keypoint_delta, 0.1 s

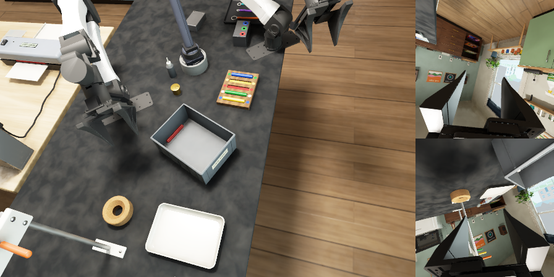R -324 595 371, 32 56 -76, 95 -16 28, 75. L 250 583 626, 21 44 -87, 96 5 26, 75. Camera 730, -13 86 50, 99 15 0

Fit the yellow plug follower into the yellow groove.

L500500500496500499504500501
